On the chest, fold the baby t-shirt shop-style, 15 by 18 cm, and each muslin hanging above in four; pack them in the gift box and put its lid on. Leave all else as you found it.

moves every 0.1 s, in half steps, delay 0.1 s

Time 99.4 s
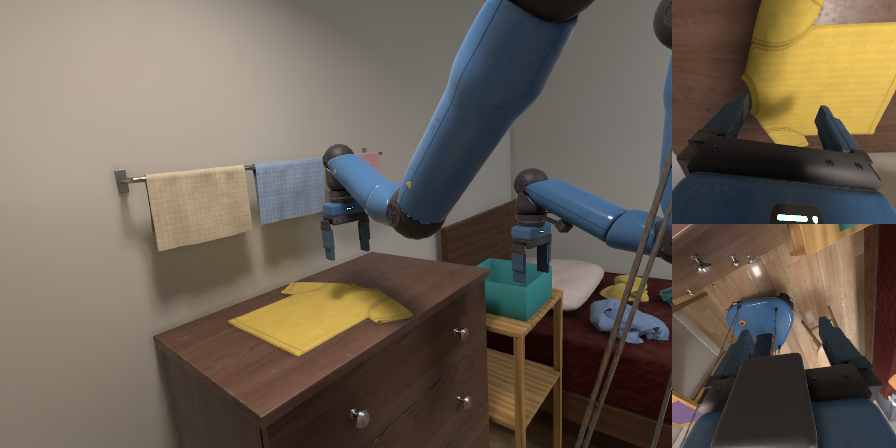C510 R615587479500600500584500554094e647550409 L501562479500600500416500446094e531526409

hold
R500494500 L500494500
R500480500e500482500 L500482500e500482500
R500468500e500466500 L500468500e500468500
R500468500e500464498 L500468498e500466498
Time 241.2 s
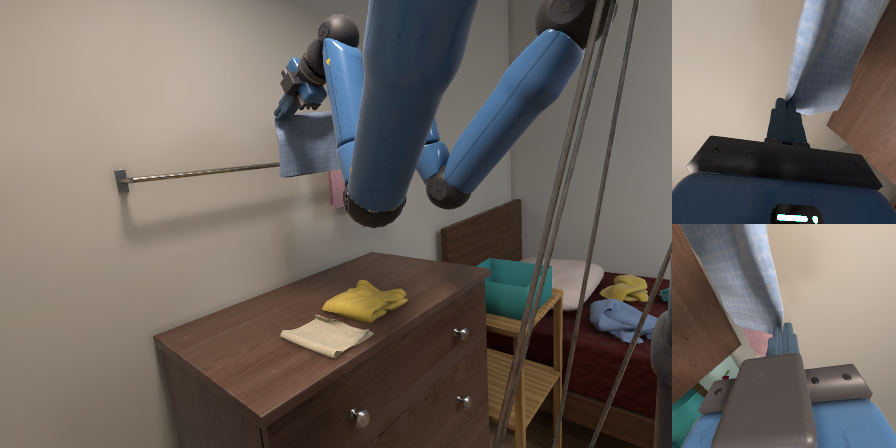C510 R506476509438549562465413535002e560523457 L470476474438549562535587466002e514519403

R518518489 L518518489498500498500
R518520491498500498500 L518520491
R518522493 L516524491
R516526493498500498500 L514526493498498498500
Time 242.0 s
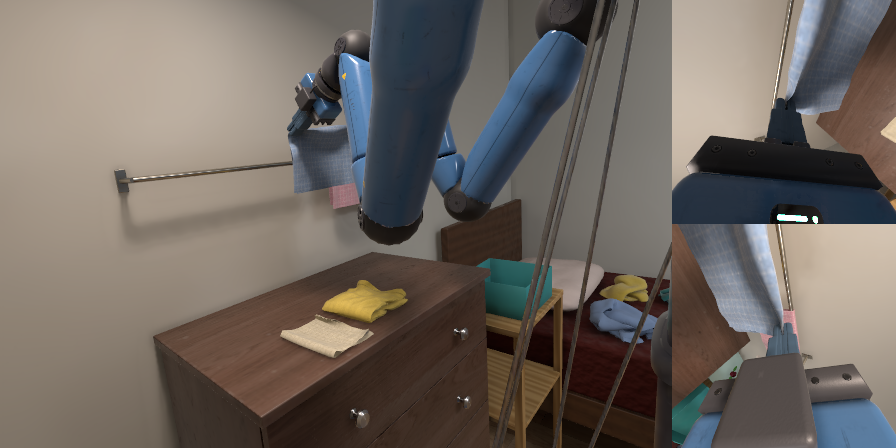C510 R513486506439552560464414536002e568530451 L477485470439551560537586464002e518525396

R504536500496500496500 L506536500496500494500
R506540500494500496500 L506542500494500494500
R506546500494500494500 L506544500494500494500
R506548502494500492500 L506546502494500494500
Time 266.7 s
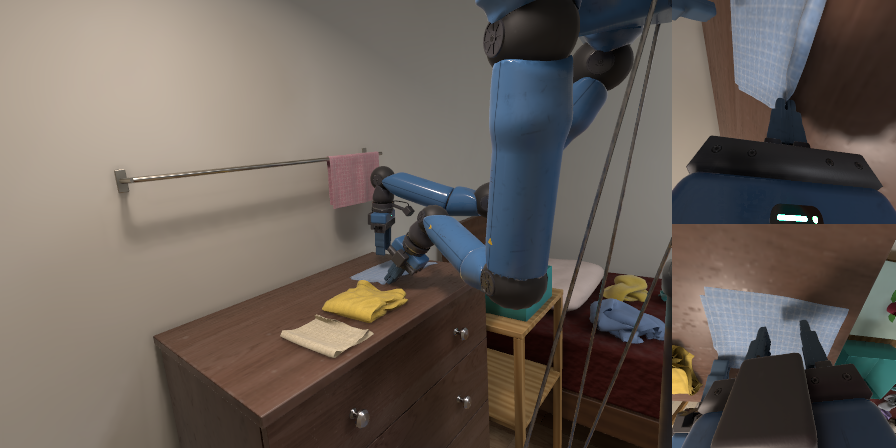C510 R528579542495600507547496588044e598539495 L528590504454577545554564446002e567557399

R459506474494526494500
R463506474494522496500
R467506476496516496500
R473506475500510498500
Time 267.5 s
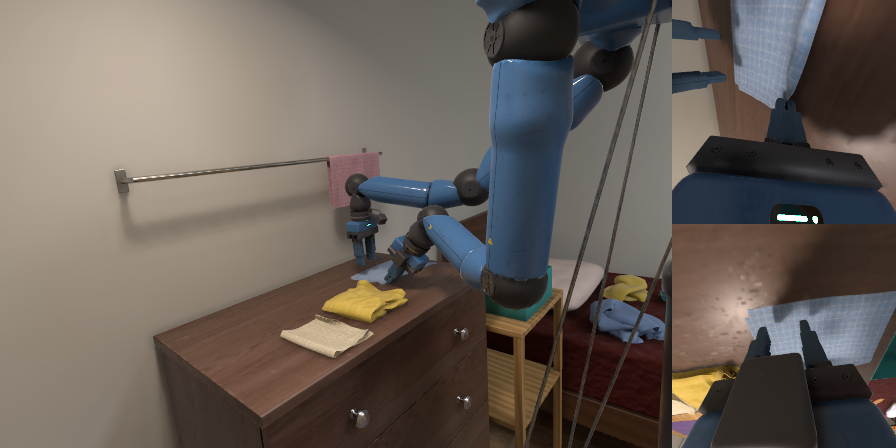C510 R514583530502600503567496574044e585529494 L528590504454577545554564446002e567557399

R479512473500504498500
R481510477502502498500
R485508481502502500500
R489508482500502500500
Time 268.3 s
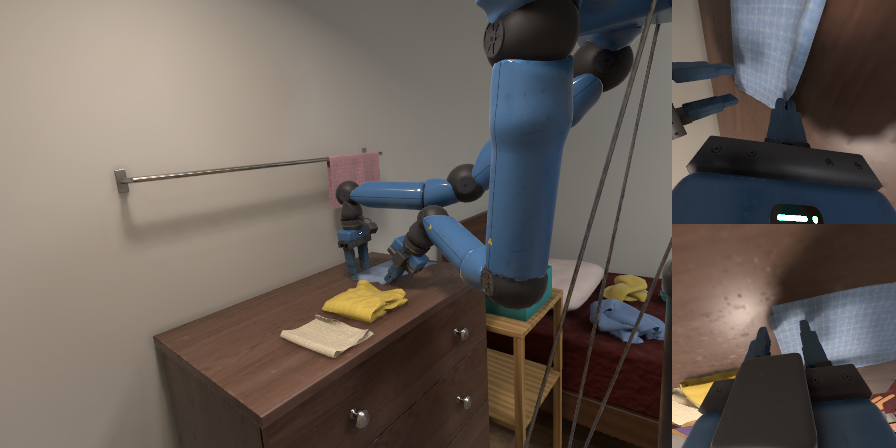C510 R508586522504600504570495571044e580525491 L528590504454577545554564446002e567557399

R500500500
hold
R500502500
R498504502
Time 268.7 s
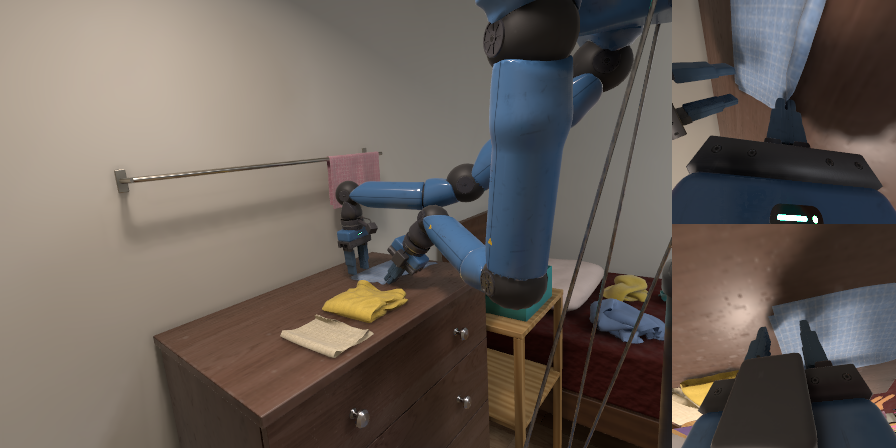C510 R508586522504600504570495571044e580525491 L528590504454577545554564446002e567557399

R498508502
R498512502
R498514500
R500512500
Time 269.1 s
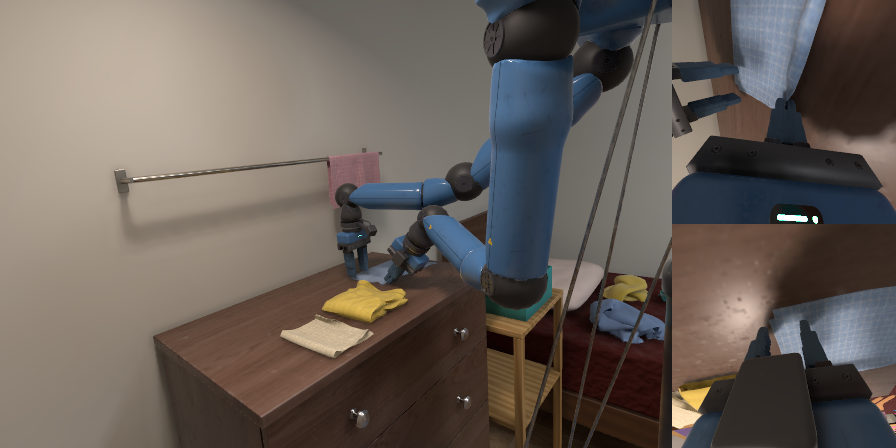C510 R507589523504600504570495571044e579524491 L528590504454577545554564446002e567557399

R500510500
R500510500
R500508500
R500506500
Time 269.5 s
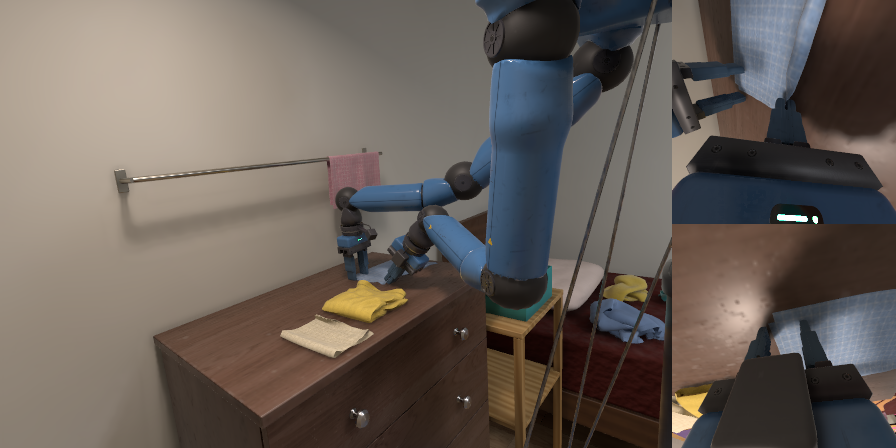C510 R507591523504600504570495571044e579524491 L528590504454577545554564446002e567557399

R500506500
R500504500
R500506500
hold
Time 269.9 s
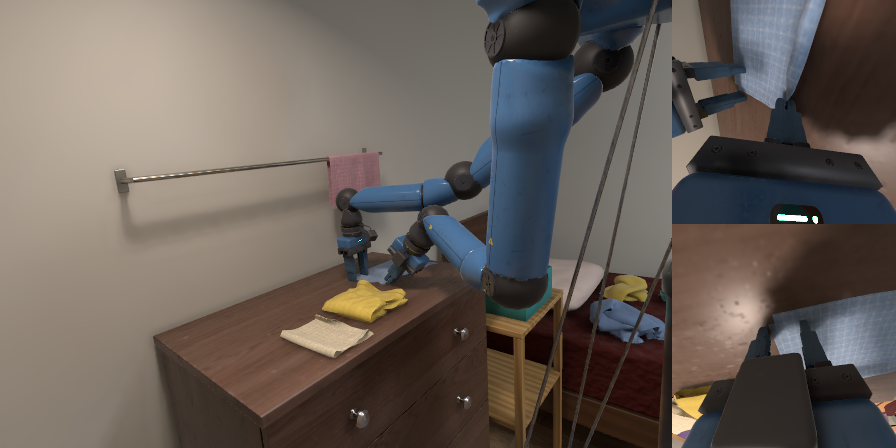C510 R507592523503600504570495571044e579524491 L528590504454577545554564446002e567557399

hold
R502506502500500498496
R504506504500500498491
R504506506
R506506506502500498494
R508504508
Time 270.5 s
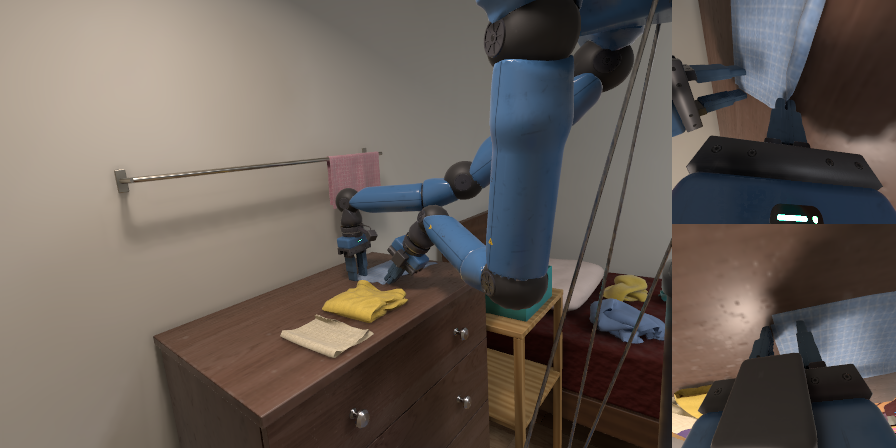C510 R507592523503600503570495571035e579524491 L528590504454577546554564446002e567557399

R508504508502500498495
R508504508
R508504506502502498496
R506504506
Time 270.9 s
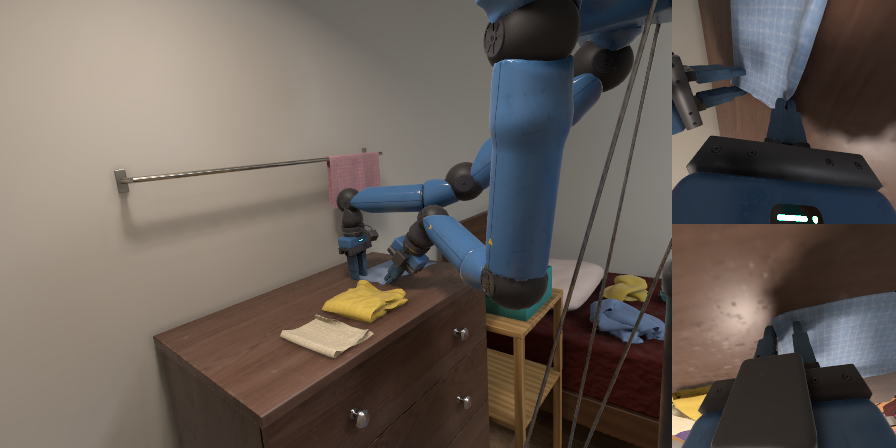C510 R508592524503600504570495571026e580524492 L528590504454577545554564446002e567557399

R506504506500500498495
R506504508
R506504506502500498495
R506504506
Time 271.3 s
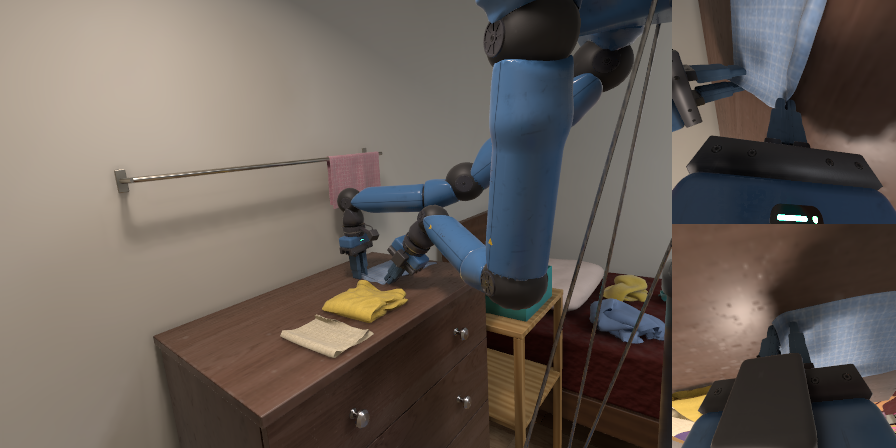C510 R509592525504600504570494571018e580525492 L528590504454577546554564446002e567557399

R504504504502500498497
R504504504
R504504504502500498497
R506504504
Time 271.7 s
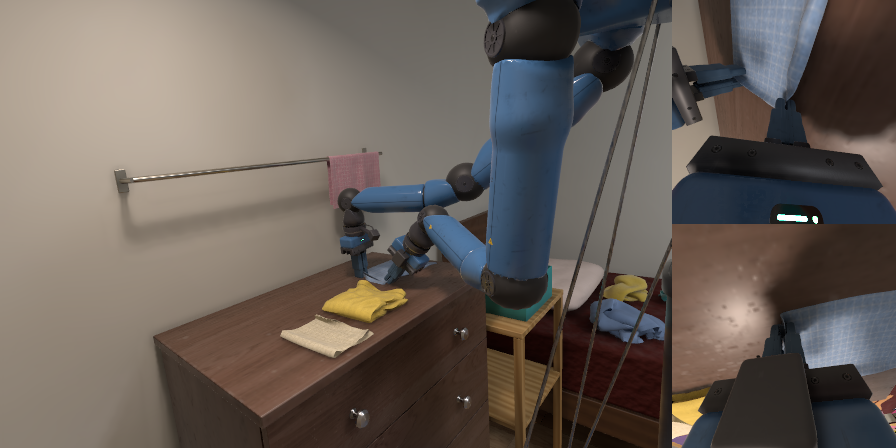C510 R510592526505600506570492571009e580525492 L528590504454577545554564446002e567557399

R506506504500500498500
R504504504502500496500
hold
hold
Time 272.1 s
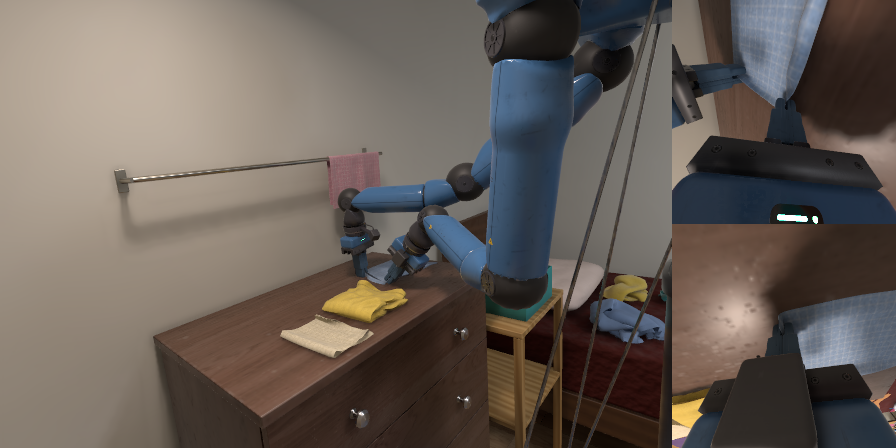C510 R511592526507599507570490570004e580525492 L528590504454577545554564446002e567557399

hold
hold
R502500500 L500498502500504502500
R502494502 L502494502498508502500
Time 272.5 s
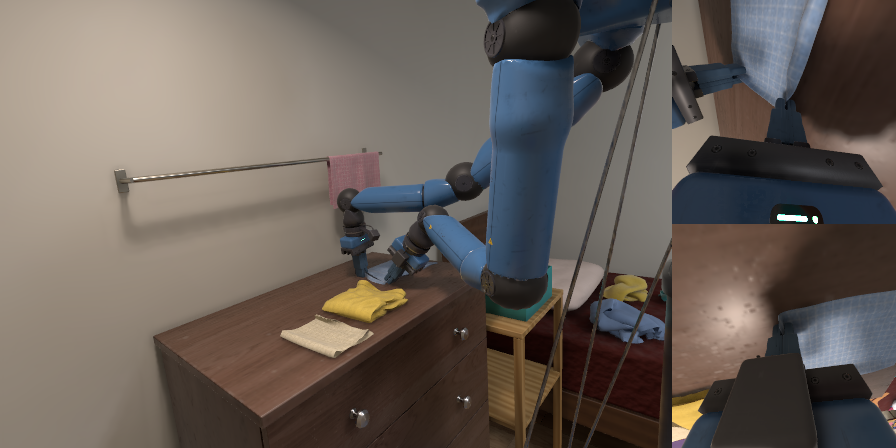C510 R511592526507599508570489570003e580524492 L528590504454576546554564446002e567557399

R502488502500500500495 L504490504498514504500
R504486504 L504486504498518506500
R506486504500500502500 L506484504498520508500
R506484504 L508484506498522510500
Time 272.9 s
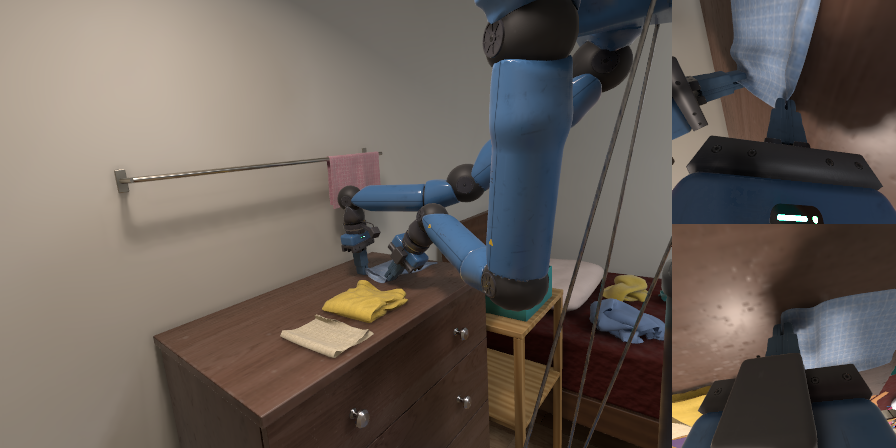C510 R511589527507599508570489570003e581525492 L529587505457575550545566439002e567557398

R506484506 L508484508498524510500
R506484508500498502500 L508484508496526510500
R508486508 L510484508497526512500
R508484508 L510484510499524512500
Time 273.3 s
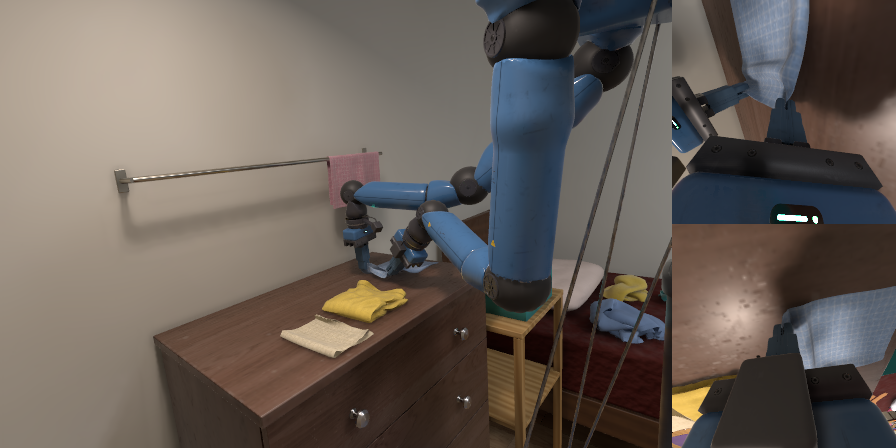C510 R513586528506600507570491571002e583527492 L531584507461573556527567431002e568557397

R508484510 L512486509499524512500
R508486510500500502500 L512486509499524514500
R510486510 L512486509499524514500
R511486512 L513486511499524514500
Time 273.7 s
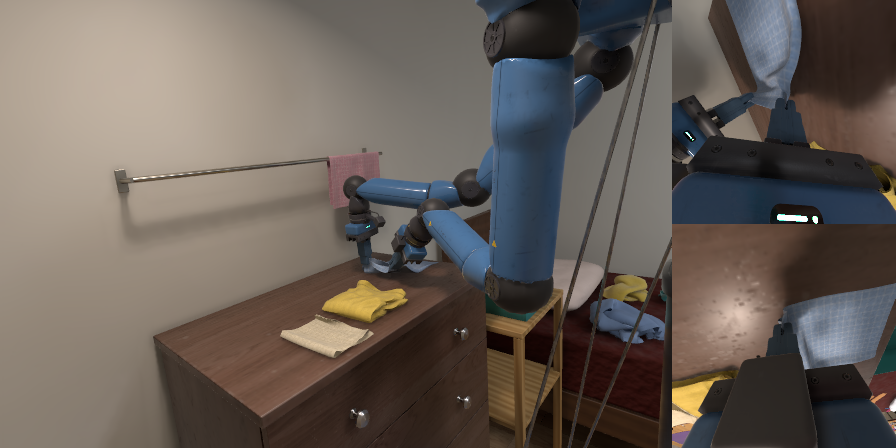C510 R515583530505600507570491571002e584529493 L533581509464570562507568427002e568558396

R511488512502500502500 L515486511499524514500
R511488512 L515488511497524514500
R511488514500500502500 L517488513497524514500
R511488514 L517488513499522516500
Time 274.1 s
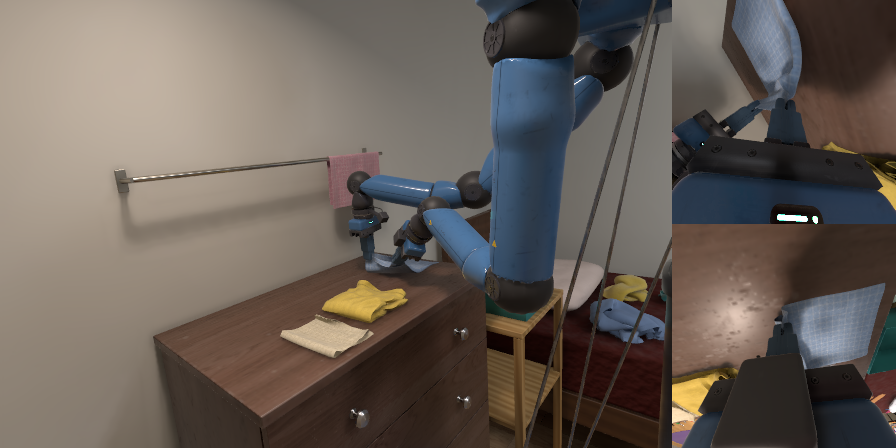C510 R518580533504600508570491571002e586531493 L536578512468567567486566427002e568558396

R513490513500500502500 L517490513499522516500
R513490513500500502500 L517492513497522516500
R513492513 L519492513497522516500
R513492515500500502500 L519492513499522516500
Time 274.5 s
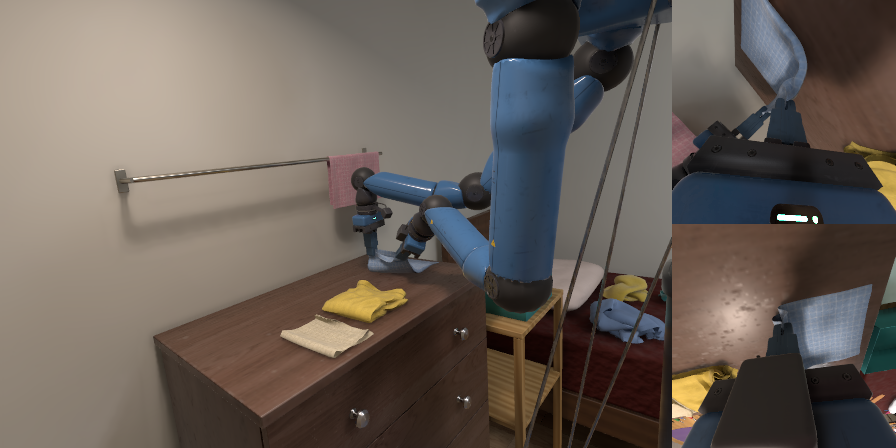C510 R520578535503600507570493571002e588532494 L539576515471564571465562430002e568557397

R513492515 L517494513499522516500
R513494515500500502500 L519494515497522516500
R513494515 L521496515497522518500
R513496515500500502500 L519496515497520518500
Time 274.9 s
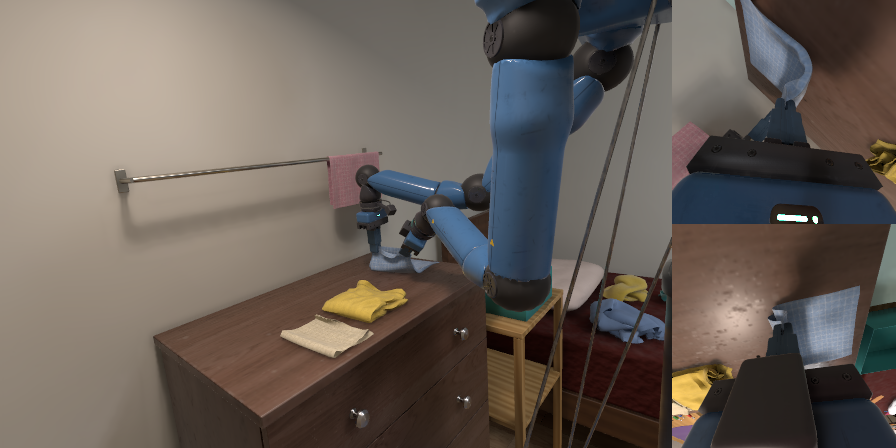C510 R524577539503600507570494571002e590533496 L543574519475562575446555436002e568557398

R515496515 L519496513497520518500
R515496515500500502500 L519498513497520518500
R513498515 L519500515497520518500
R513500515 L521500515495520518500
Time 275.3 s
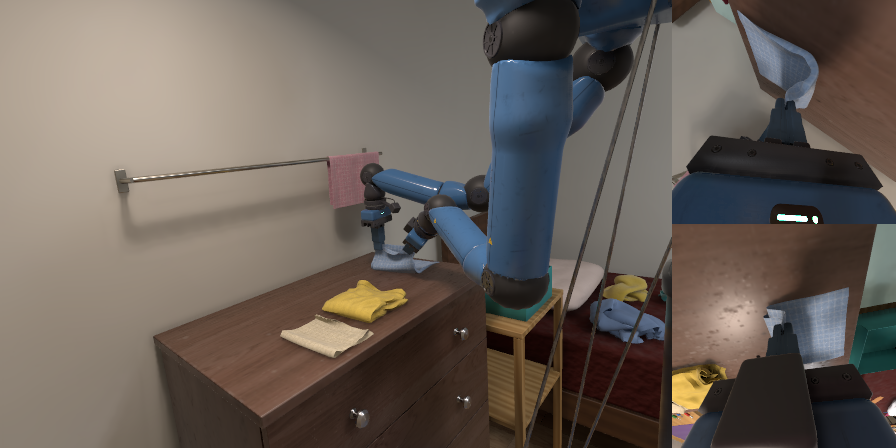C510 R527576542502600506570494571002e592534497 L546574522477560577430545444002e568557399

R513500515498500502500 L521502515495520518500
R513500515 L519504515495520520500
R513502515 L519504515495520520500
R513504515 L519502515495520520500
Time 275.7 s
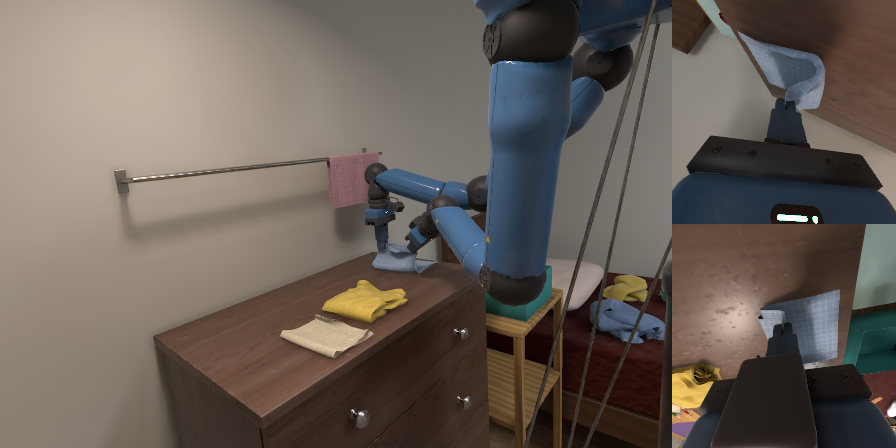C510 R530576545501600505570496571002e594535498 L550574526479559578416531455002e568557402

R513504513500500502500 L519504513495518520500
R513504513 L517506513493518520500
R513506515 L517506513493518520500
R513506515498500502500 L519508513493518520500
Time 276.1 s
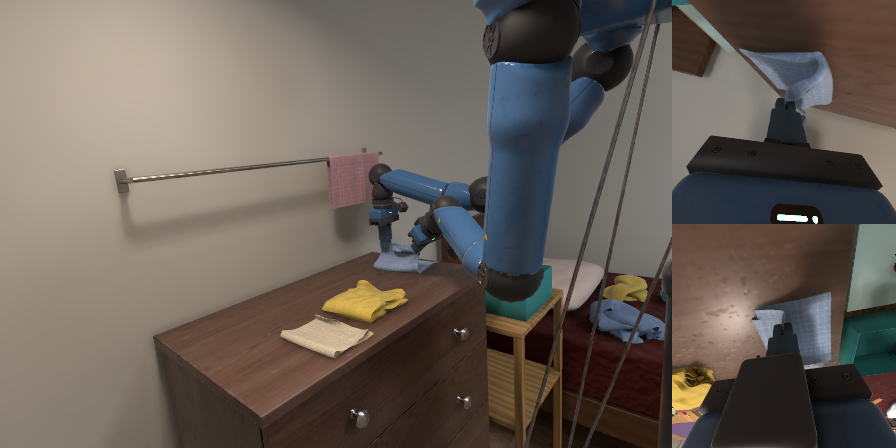C510 R533577548500600505570496571002e596535499 L553575529481559578407515466002e568556405

R513508513 L519508513493518520500
R513508511 L517510513491518520500
R511508512500500500500 L515510511491518520500
R511510512 L515510511493520520500
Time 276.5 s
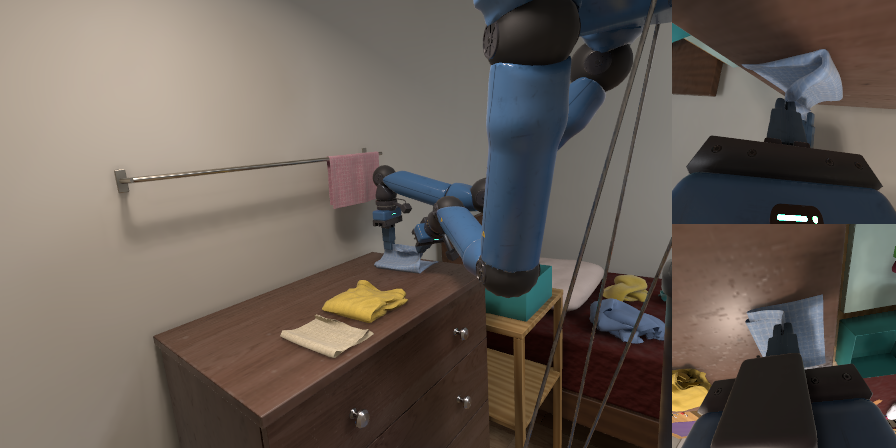C510 R536579551500600503570498571002e598536501 L557577533482561577402498479002e569556408

R511510512498500500500 L515512511493520520500
R511510512 L515512511493518520500
R511510512 L513510511493518520500
R510512510 L512512509493520518500
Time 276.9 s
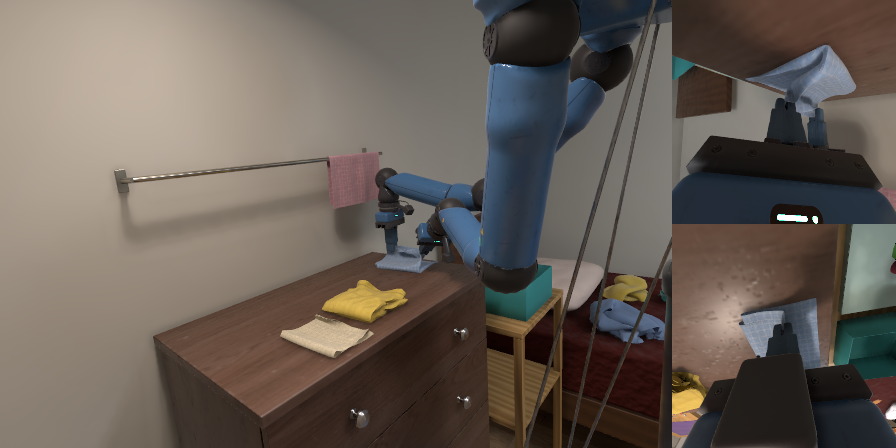C510 R538582553500600502570498571002e599536502 L560580535483562576402481494002e569555411

R508514508498500500500 L512514507493520518500
R508514508 L510514508493520520500
R508512508 L508512508493520520500
R508512508 L510514508493520518500
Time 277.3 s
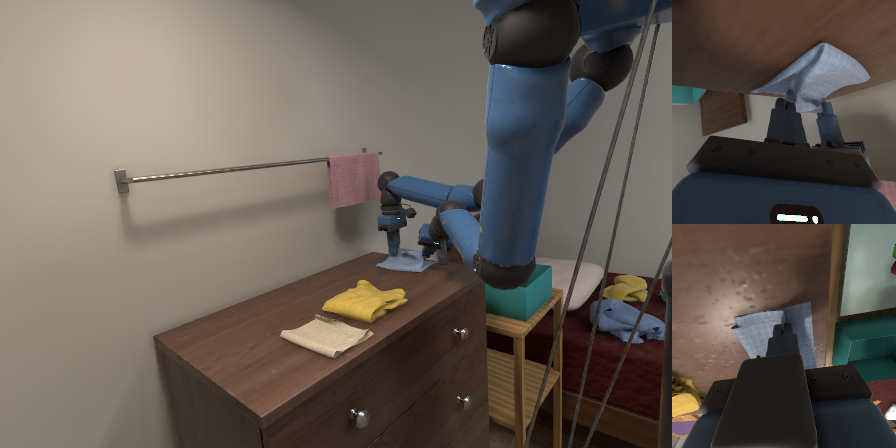C510 R540585555500600501570499571002e600536503 L562583538485564575406467510002e569554414

R506514506498500500500 L510514508493520518500
R506514506 L508514506493518518500
R504510504 L506512506495516516500
R504510502 L504510504497514514500
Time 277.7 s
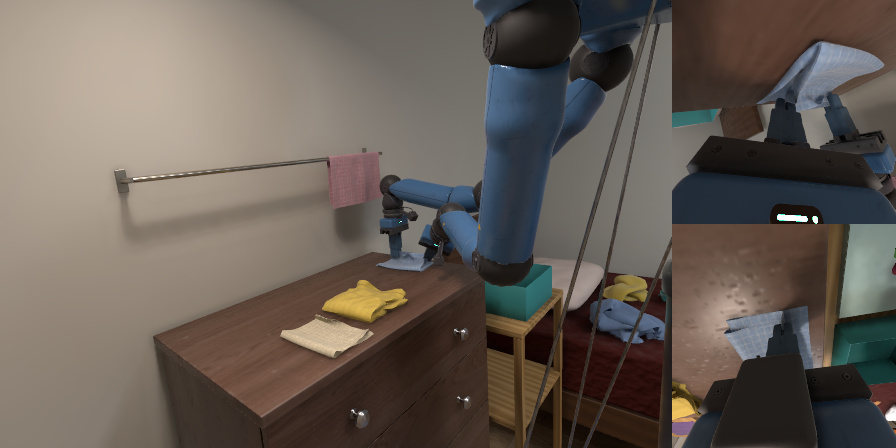C510 R542588557500600500570499571002e601537504 L564586539487566574414455525002e570554416

R504508502 L502506502496512510500
R502506502 L502506502496510506500
L502504500498504504500
hold
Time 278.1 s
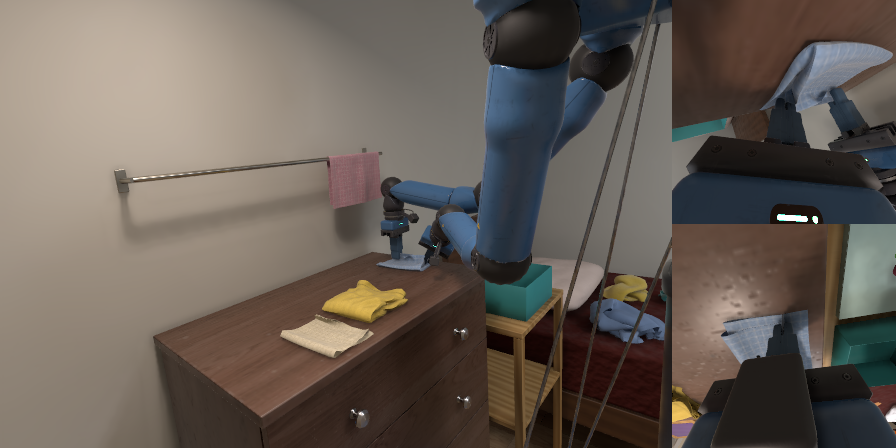C510 R542589557500600501570499571002e602537504 L564588540488567573420450533002e570553417

hold
L500500500
R500500500498500500510
R502500500498500500507
R504500502500500500514
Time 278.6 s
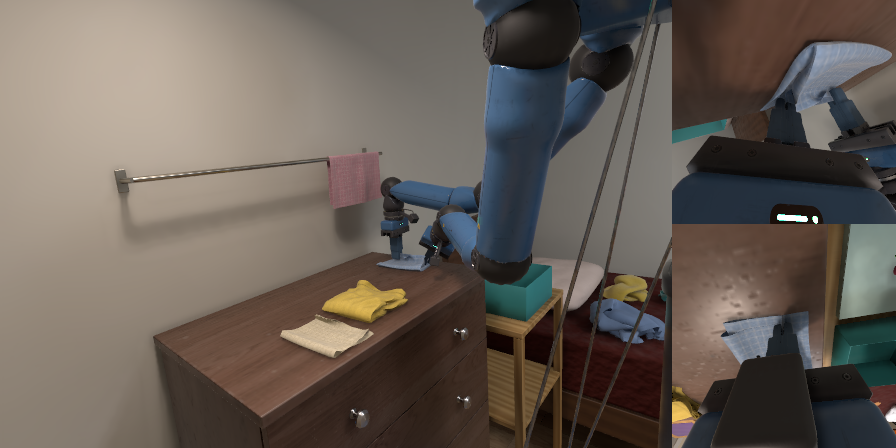C510 R542589557500600500570500571002e601537504 L564588540488567573420449533002e570553417

R504502504
R504500506500500500514
R506498506
R506500506500500500508
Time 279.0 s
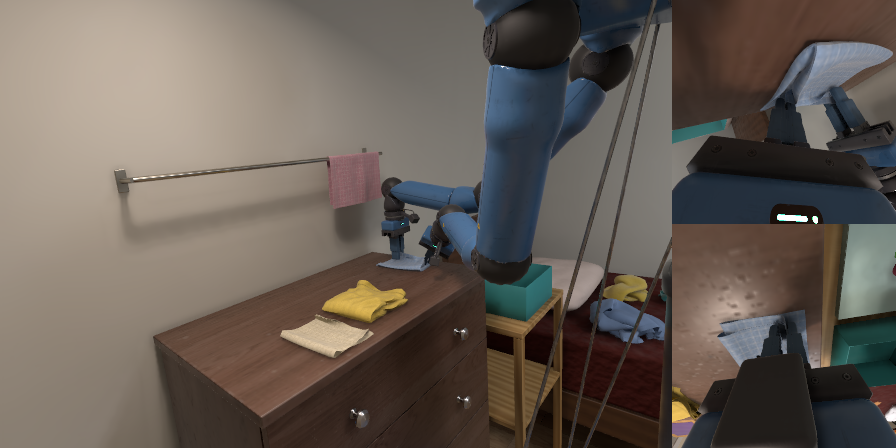C510 R543590558500600500570500571020e602537504 L564588540488567573420450533002e570553417

R506502506
R506500506
R506500506
R508500508
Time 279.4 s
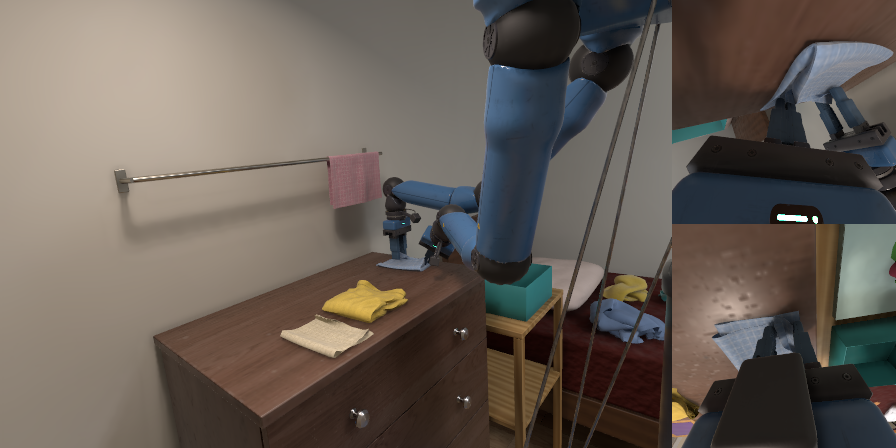C510 R545590560500600500570500571028e602537505 L564588540488567573420450533002e570553417

R508500508
R510500508
R510500510
R510500510
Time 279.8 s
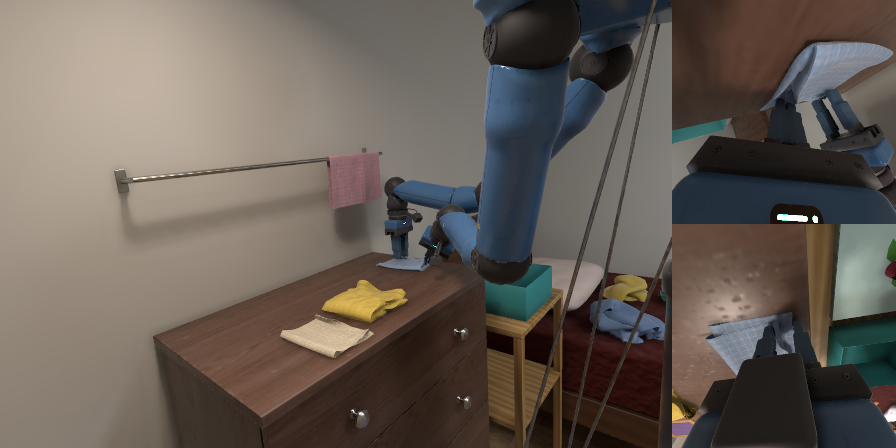C510 R546590561500600500570500571028e603537505 L564588540488567573420450533002e570553417

R508500510
R510500510
R510500510
R510500510
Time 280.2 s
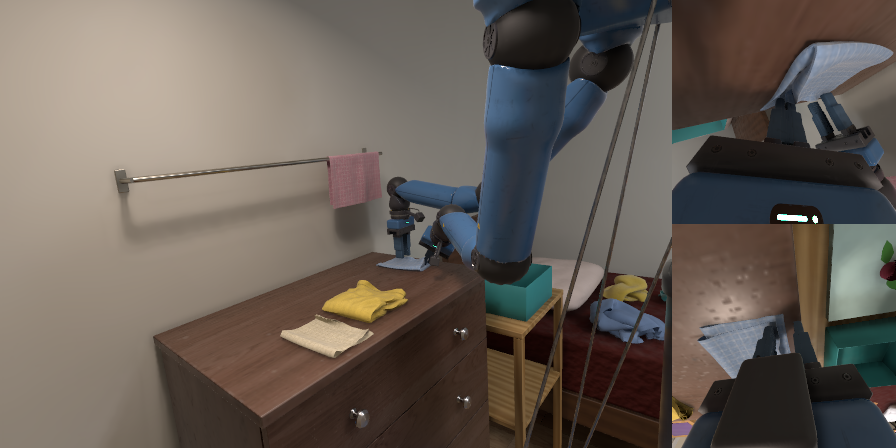C510 R549590564500600500570500571028e604537507 L564588540488567573420450533002e570553417

R510500510
R510500510
R508500510
R508500510 L500500500500500500510
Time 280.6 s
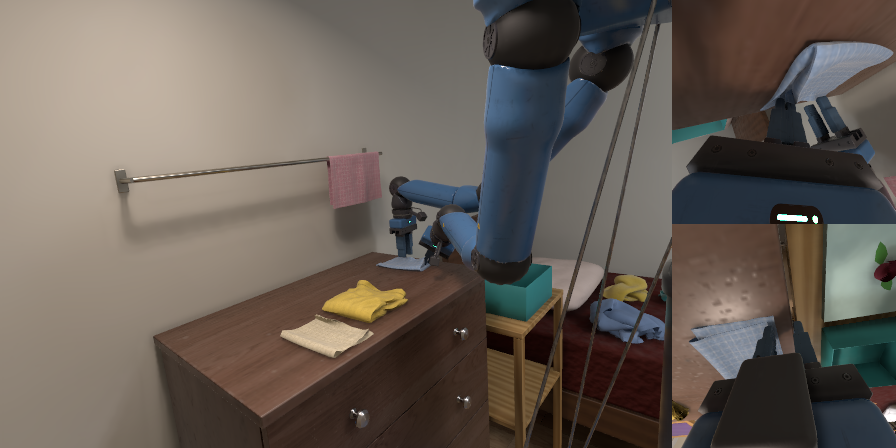C510 R551590566500600500570500571028e605537507 L564588540488567573420450533002e570553417

R510500508 L500500500500500500507
R510500508 L500498500500502500512
R510494508502500502500 L500496500
R510488508502500504500 L500496500500500500513
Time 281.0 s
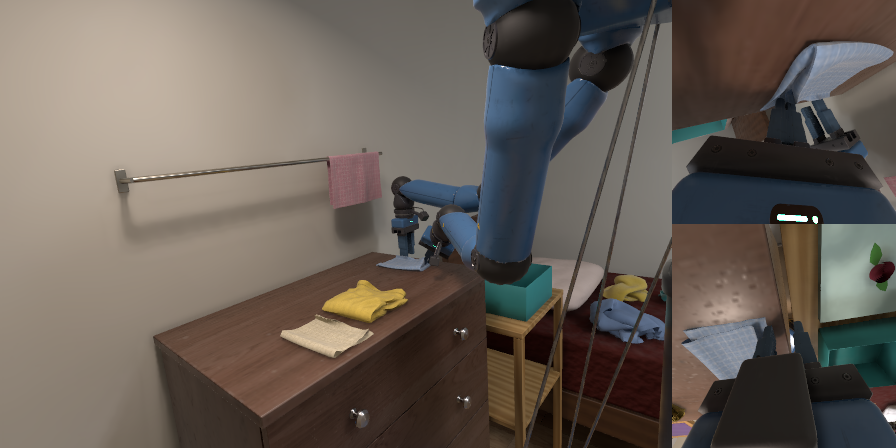C510 R553590568500600500570500571028e606537508 L564588540488567573420450533007e570553417

R512482505504500504500 L500494500
R512476505506500506500 L500494500
R514474503506500508500 L500492496
R512476501506500506500 L502490492
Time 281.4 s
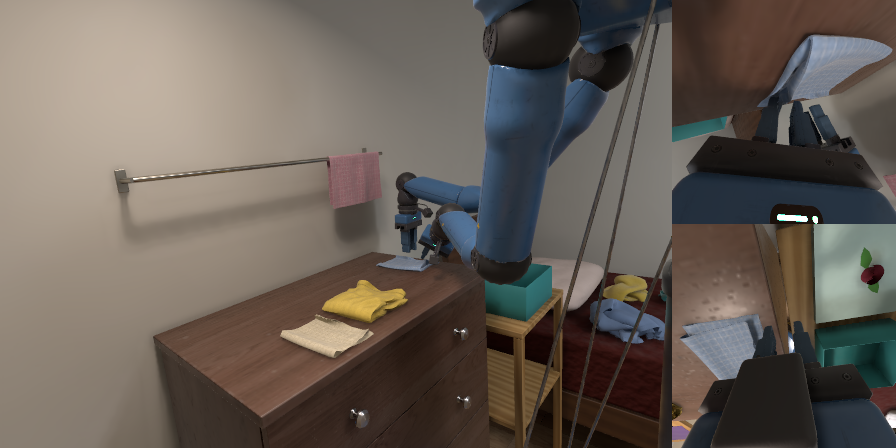C510 R555587569497600503570500571028e609539507 L564587540488567573420450533020e570553417

R508482502506500504500 L505488488
R506488500504500504500 L505486484
R504492500 L505486484
L505488484
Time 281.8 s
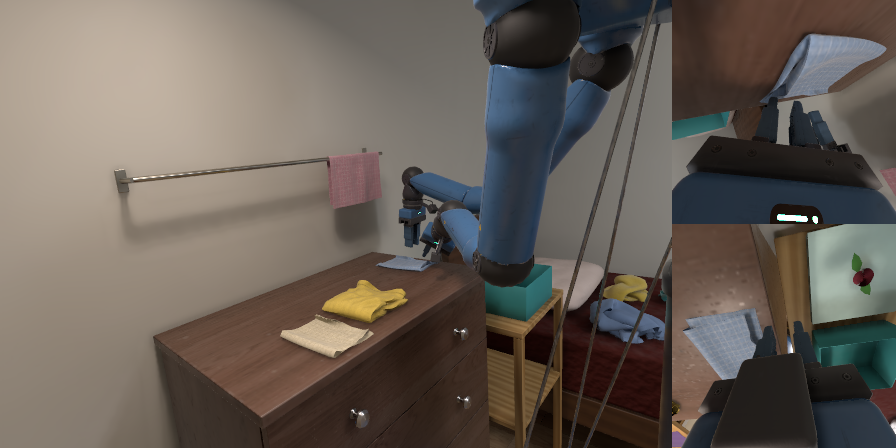C510 R558583570493599507570500571028e612541505 L565584537488567573420450533020e570554415

L503492486
L502494492
hold
L500500498
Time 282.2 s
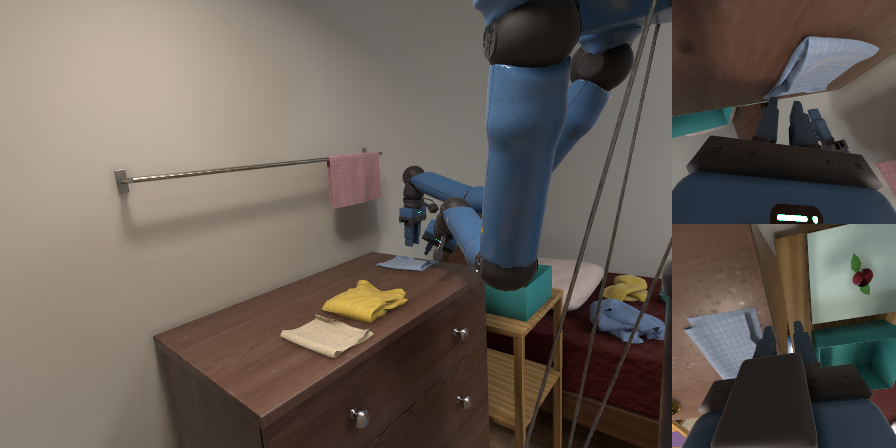C510 R558582570492599507570500571028e612541505 L566582535488567573420450533020e570555412

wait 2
R500498500 L500498500
R500490500e498490500 L500488500e500490500
R500474500e498472500 L500472500e500474500
R500458500e498460500 L500458500e500460500
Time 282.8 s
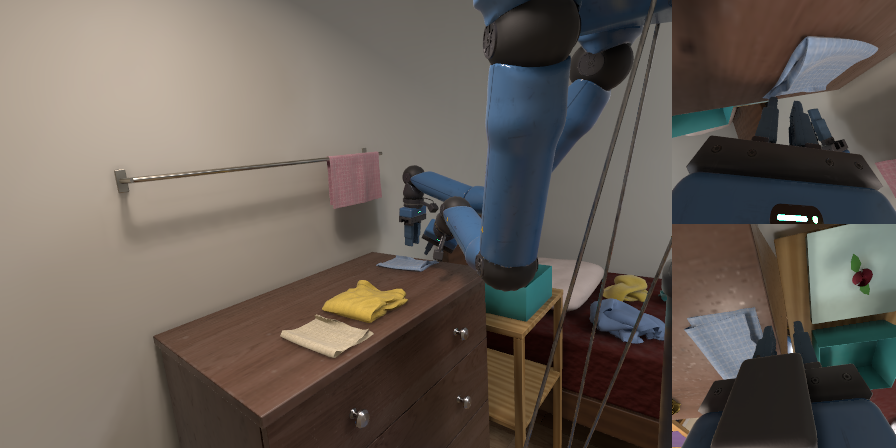C510 R558581570493599507570500571028e612541505 L566581534488567573420450533020e570554412

R500452498e498456500 L502452498e500458500
R500452498e498458500 L502454498e500458500
R500462500e500460500 L500462500e500460500
R500478500e500470500 L500478500e500468500
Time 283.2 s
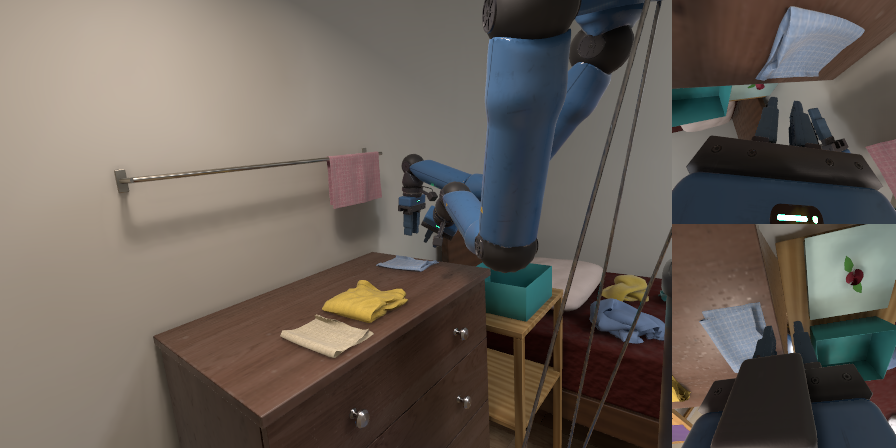C510 R558571570493599507570500571028e611531505 L566571534488567573420450533020e570545412

L500492500
hold
R500498500
hold
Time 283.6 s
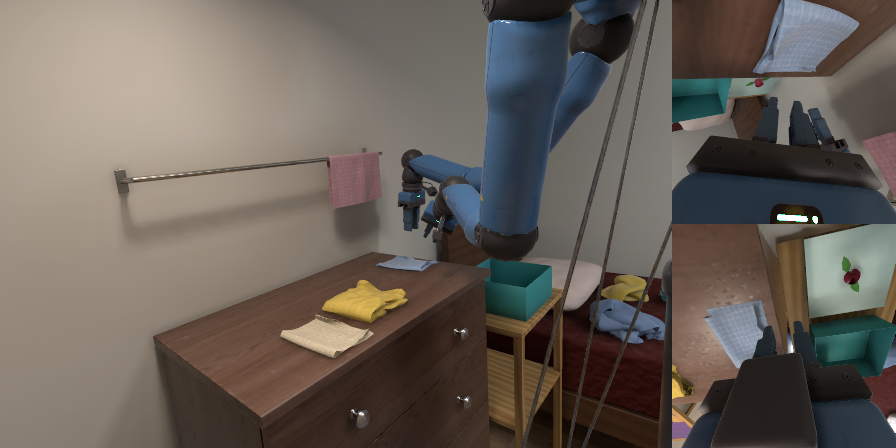C510 R558569570493599507570500571028e612528505 L566569534488567573420450533020e570541412

hold
B498502500
B492509500
B486518500
